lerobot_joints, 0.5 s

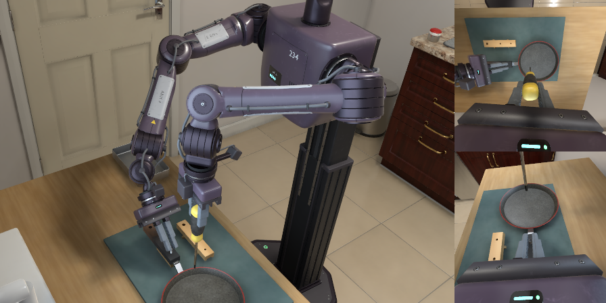R joints 83 2 -125 57 -9 34 -106, 556 150 87, -7 73 -68, 100 9 0, 8. L joints 123 38 -125 87 -78 26 133, 544 264 290, 0 0 -100, 0 100 0, 29. Torso joints 827. Base. Camera 925 927 1042, -45 -67 -60, -86 51 7
{"right_j1.pos": 82.5, "right_j2.pos": 2.5, "right_j3.pos": -125.4, "right_j4.pos": 56.6, "right_j5.pos": -9.3, "right_j6.pos": 33.6, "right_j7.pos": -106.0, "right_grip.pos": 7, "left_j1.pos": 123.1, "left_j2.pos": 38.5, "left_j3.pos": -125.0, "left_j4.pos": 87.0, "left_j5.pos": -78.3, "left_j6.pos": 25.7, "left_j7.pos": 133.3, "left_grip.pos": 26, "t1.pos": 827.5, "forward.pos": 0.0, "left.pos": 0.0, "turn_left.pos": 0.0}

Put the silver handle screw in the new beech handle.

{"right_j1.pos": 86.4, "right_j2.pos": 6.8, "right_j3.pos": -124.1, "right_j4.pos": 70.2, "right_j5.pos": -10.4, "right_j6.pos": 25.9, "right_j7.pos": -104.6, "right_grip.pos": 0, "left_j1.pos": 123.1, "left_j2.pos": 38.5, "left_j3.pos": -125.0, "left_j4.pos": 87.1, "left_j5.pos": -78.3, "left_j6.pos": 25.7, "left_j7.pos": 133.3, "left_grip.pos": 0, "t1.pos": 827.5, "forward.pos": -0.1, "left.pos": 0.0, "turn_left.pos": 0.0}
